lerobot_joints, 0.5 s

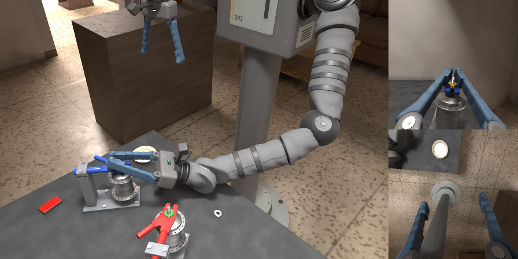R joints 110 38 -96 122 -107 106 -142, 400 -115 1064, 0 0 -100, 20 -98 0, 124. L joints 41 25 -69 67 42 46 164, 714 50 930, 74 -56 36, -61 -80 0, 4. Camera 960 582 1440, -57 -56 -60, -70 71 0
{"right_j1.pos": 110.0, "right_j2.pos": 38.0, "right_j3.pos": -95.6, "right_j4.pos": 122.3, "right_j5.pos": -106.6, "right_j6.pos": 105.9, "right_j7.pos": -142.0, "right_grip.pos": 100, "left_j1.pos": 41.5, "left_j2.pos": 25.0, "left_j3.pos": -68.6, "left_j4.pos": 66.7, "left_j5.pos": 42.4, "left_j6.pos": 46.2, "left_j7.pos": 164.1, "left_grip.pos": 3}

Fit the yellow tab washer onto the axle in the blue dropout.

{"right_j1.pos": 110.0, "right_j2.pos": 37.9, "right_j3.pos": -95.6, "right_j4.pos": 122.3, "right_j5.pos": -106.6, "right_j6.pos": 105.9, "right_j7.pos": -142.0, "right_grip.pos": 100, "left_j1.pos": 41.3, "left_j2.pos": 25.3, "left_j3.pos": -68.4, "left_j4.pos": 67.4, "left_j5.pos": 42.7, "left_j6.pos": 45.8, "left_j7.pos": 163.9, "left_grip.pos": 16}
